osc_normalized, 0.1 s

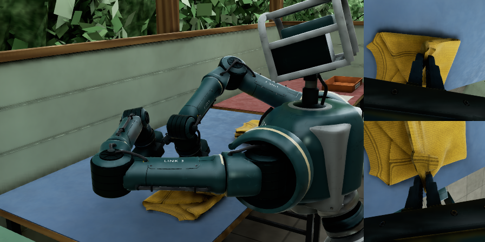R 308 52 874, -1 -44 -90, 1 -90 44, 8. L 461 51 874, 1 -45 -89, 1 -89 45, 8. Base. Camera -241 963 1354, 53 -80 -27, -83 -55 -2

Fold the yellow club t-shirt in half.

[0.002, 0.029, -0.048, -0.034, -0.007, -0.002, 0.86, -0.001, 0.031, -0.049, -0.046, -0.003, -0.001, 0.86, 0.000, 0.000, 0.000]
